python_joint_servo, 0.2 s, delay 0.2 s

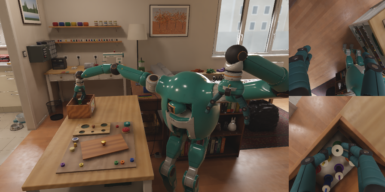R joints 88 110 -112 42 -54 63 -48, 251 -872 87, -3 -28 -96, -100 9 1, 19, tips 0 -18 146, 12 18 147, -12 18 146. L joints 131 90 -71 99 -62 115 -45, 425 325 335, 0 0 -100, 0 -100 0, 126, tips 0 75 145, 12 -74 147, -12 -74 147. Torso joints 413. Base. Camera 1160 444 662, -77 -54 -34, -57 82 -1
right.servo_j([1.542, 1.925, -1.954, 0.739, -0.943, 1.106, -0.846])
right.gripper.move(0.019)
right.move_thumb(0.000, -0.018, 0.146)
right.move_index(0.012, 0.018, 0.147)
right.move_middle(-0.012, 0.018, 0.146)
left.servo_j([2.288, 1.574, -1.238, 1.732, -1.089, 2.007, -0.781])
left.gripper.move(0.126)
left.move_thumb(0.000, 0.075, 0.145)
left.move_index(0.012, -0.074, 0.147)
left.move_middle(-0.012, -0.074, 0.147)
torso.move(0.413)
base.move(0.000, 0.000, 0.000)

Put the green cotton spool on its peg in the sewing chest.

right.servo_j([1.448, 1.876, -2.012, 0.744, -0.807, 1.007, -0.866])
right.gripper.move(0.004)
right.move_thumb(0.000, -0.007, 0.141)
right.move_index(0.012, 0.008, 0.144)
right.move_middle(-0.012, 0.009, 0.143)
left.servo_j([2.289, 1.572, -1.238, 1.731, -1.089, 2.007, -0.780])
